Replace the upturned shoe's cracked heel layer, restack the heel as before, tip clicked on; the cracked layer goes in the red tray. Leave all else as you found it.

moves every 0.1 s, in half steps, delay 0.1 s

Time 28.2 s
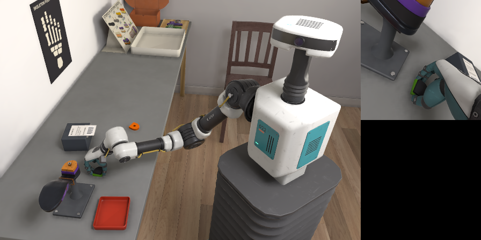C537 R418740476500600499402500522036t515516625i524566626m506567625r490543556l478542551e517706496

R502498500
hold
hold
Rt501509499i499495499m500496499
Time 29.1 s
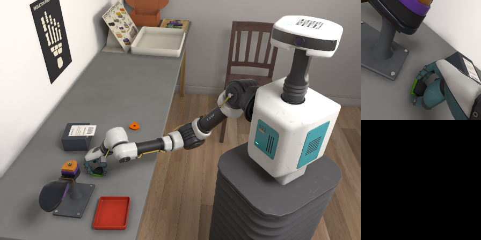C537 R418739475500600499403500522042t515513625i524570626m507570626r490543556l478542551e518706496

R502426498t500495500i500514499m500513500r500498506l500499504
R501410496t501501499r500499504l501497504
R498396490t501503500i500501500r500499507l501498505
R495390487500498500500r500499505
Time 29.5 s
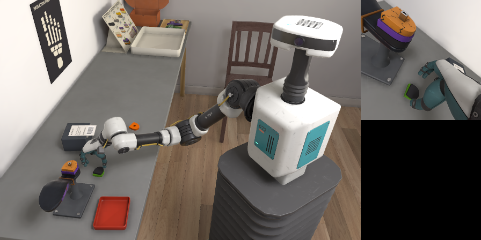C537 R418725475499600499402500522063t515508624i524585625m507585626r490541561l478539556e514703498

R492386481t500501500
R492390479l501500501
R490390473r500500501
R487394468502498500500
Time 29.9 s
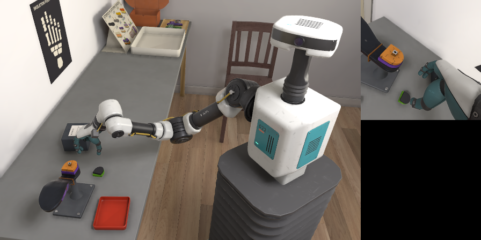C537 R416703471499600499402500521061t515509624i524585626m507585626r490540565l479539559e505697494

R477410450
R469434431
R462472414
R459504412502498500500
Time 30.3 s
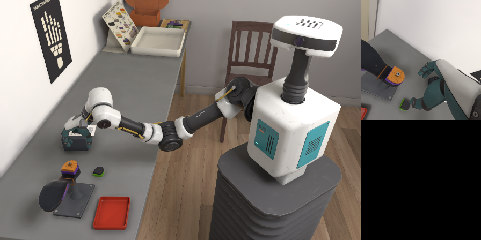C537 R410688461500600499402500520061t515509624i524585626m507585626r490540566l479539559e495691477

R467534429
R480546451
R491548477
R498538492
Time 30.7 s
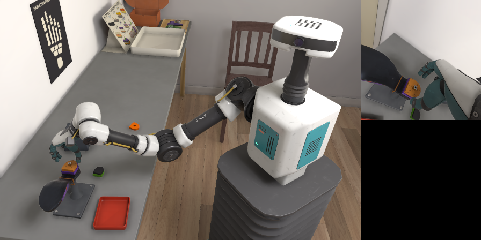C537 R404695447501600500402501519061t515509624i524585626m507585626r490540566l479539559e493688461

R502528500
R504520499
R504510499
hold
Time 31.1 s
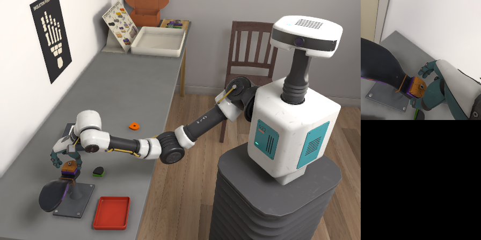C537 R404701447500600500402500519061t515509624i524585626m507585626r490540566l479539559e495691461

hold
R504496499
hold
Rt500505500i500496500m500495500
hold
Rt500505500i500496500m500494500
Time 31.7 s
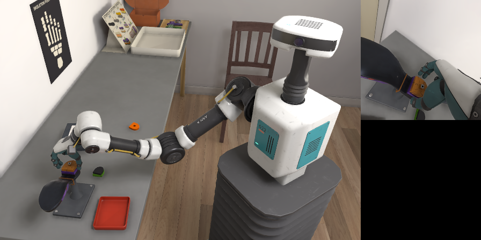C537 R404701447500600500402500519057t515511624i524583626m507583626r490540566l479539559e496691461

Rt500504500i500495500m500494500
Rt500504500i500495500m500494500
Rt500504500i500495500m500494500
Rt500504500i500494500m500497500
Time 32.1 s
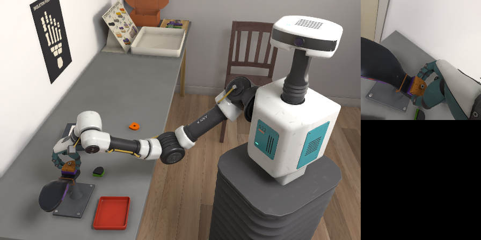C537 R404701447500600500402500519045t515516624i524577626m507576626r490540566l479539559e496691461

Rt500504500i500494500m500499499
Rt499500500i500499500m500498499
Rt500505499i499498499m500495498r500500499
Rt501510498i499495498m499493498r500500497l500500498
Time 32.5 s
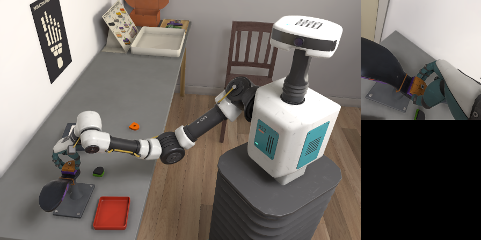C537 R404701447500600500402500519043t515517624i524575626m507575626r490540566l479539559e496691461

Rt501513498i499493499m499492498
R504488499r500500497l501500497
R504472499m500492498r500500497
R502456500l501501498
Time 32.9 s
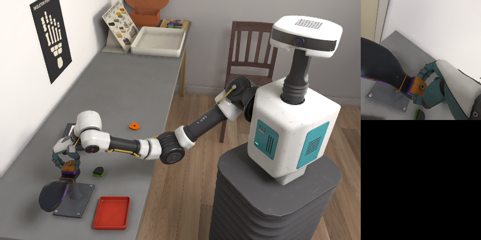C537 R404700447500600500402500519041t515519624i524574626m506575625r490540563l479539556e496691461

R502450500r500500497l500500498
R509452496500496500500
R522456489500488500500r500501497l500500498
R539464482500476500500
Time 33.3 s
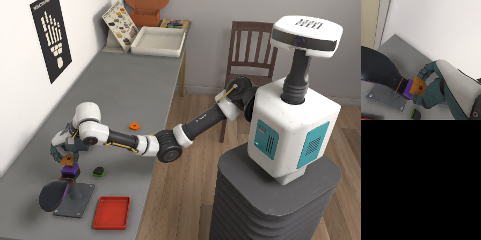C537 R405692447500600500402500517041t515518624i524574626m506574625r490540560l479539554e493688460

R552480475500466500500
R561492471500460500500r500501498l500501498
R565496468500460500500
R564496466500458500500
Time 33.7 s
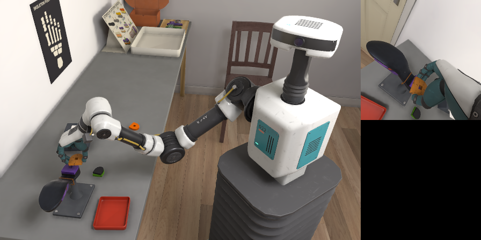C537 R415689442500600500400500494041t515518624i524574626m506574625r490541557l478540552e496691461

R562498467500458498500m500493499r500501499l500501499
R559502469500458498500
R554512474500458498500
R546522478500458500500
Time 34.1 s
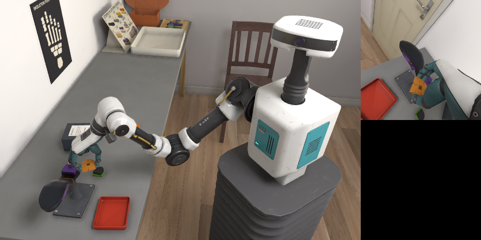C537 R426689436500600500406500466041t515518624i524574626m506574626r490542556l478541551e500697464

R539532482500458500500
R533540483500458500500
R530546486498458498500
R526552486498460498500
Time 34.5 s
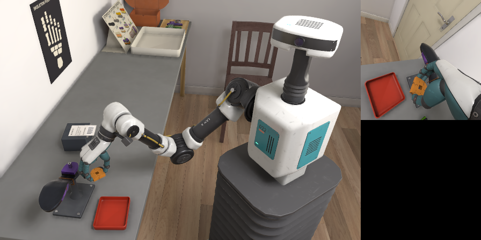C537 R434697432500600501420500440041t515518624i524574626m506574626r490542556l478541551e505701471

R522556489500460500500
R518560490500458500500
R518562490500458500500
R517564492498458500500
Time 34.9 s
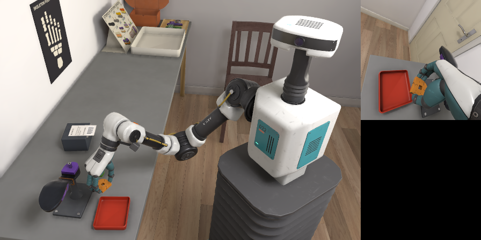C537 R438709430500600500441500420041t515518624i524574626m506574626r490542556l478541551e509704478

R519564492498460500500
R517562492500460500500
R516562490500460500500
R514554491500464500500
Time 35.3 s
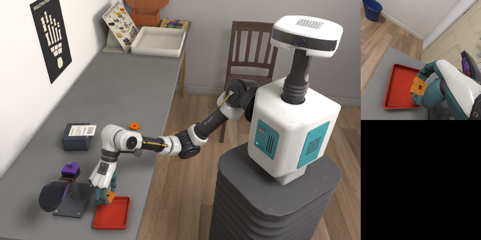C537 R441722429500600500466500406041t515518624i524574626m506574626r490542556l478541551e512706482

R515542493500472500500
R509524496500482500500
hold
hold
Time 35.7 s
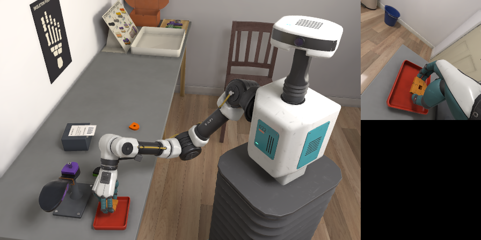C537 R443731428501600500483500402041t515518624i524574626m506574626r490542556l478541551e513707481

hold
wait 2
R504514499
R504530501
R506540501
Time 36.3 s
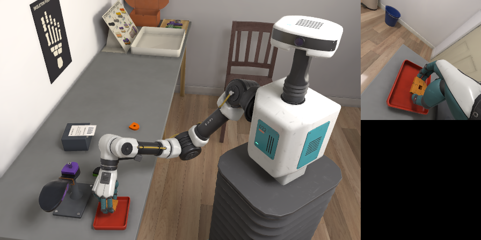C537 R442731428500600500483500402041t515518624i524574626m506574626r490542556l478541551e513707481

R502532500
R504520497
hold
R504498499500500502500
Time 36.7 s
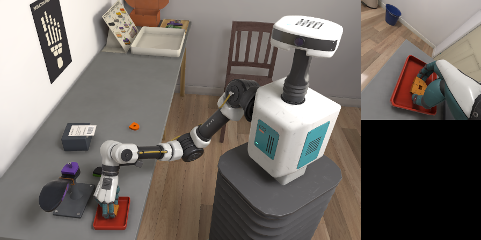C537 R443738428501600500483500402041t515518624i524574626m506574626r490542556l478541551e515708481

hold
hold
R502498500500502500500t500506499i500497499m500496499
R502496500t500499500i500499500m500499500
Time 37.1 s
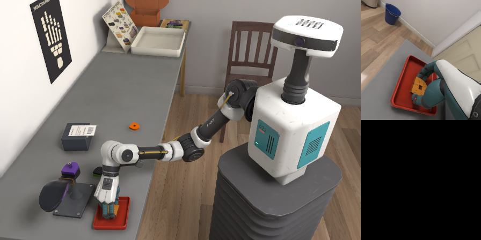C537 R443738428500600500482500402041t515518624i524574626m506574626r490542556l478541551e516709481

R502496500500502500500t500498500i500502500m500502500
R502492500t500496500i500505500m500505500
R502474500500500500500t500495500i500507500m500507500r500499502l500499501
R502454502t500497500i500505500r500497503l501498505
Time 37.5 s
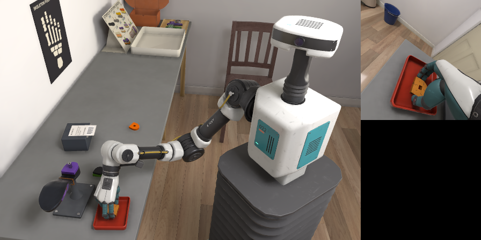C537 R443738428500600500481500402048t515515624i524577625m506577626r490542556l478541551e516709481

R503448514500510500500t500499500i500502500m500502499r500499506l500499504
R504460530500522500500r500499504l500499503
R505478542500532500500r500500503l501499504
R504490546500536500500r500500502l501499504
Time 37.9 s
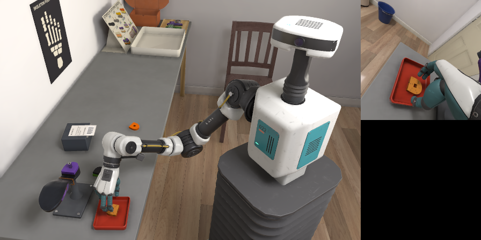C537 R443730432500600500472500404053t515513624i524581625m506581625r490540562l478539555e515707486

R505500546500538500500r500500502
R504502548500538500500r500500502
R504502548500540500500r500500502l500500501
R504500550500540500500r500500502
